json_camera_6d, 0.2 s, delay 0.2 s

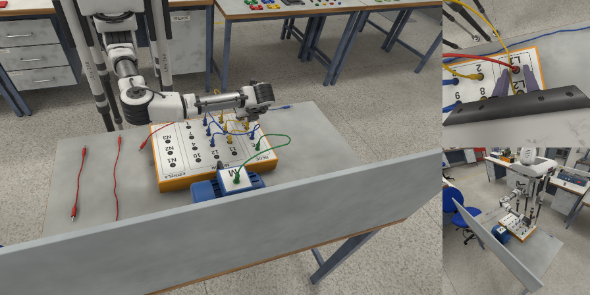R 87 -122 1009, -17 16 97, 96 -20 20, 30. Base. Camera 746, 5 -67 -74
{"arm": {"position": [0.087, -0.122, 1.009], "rotation": [-0.230, -0.967, 0.115, 0.958, -0.204, 0.201], "gripper": 0.030}, "base": [0.000, 0.000, 0.000]}

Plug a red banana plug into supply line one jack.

{"arm": {"position": [0.090, -0.137, 0.983], "rotation": [-0.230, -0.966, 0.116, 0.958, -0.204, 0.201], "gripper": 0.030}, "base": [0.000, 0.000, 0.000]}
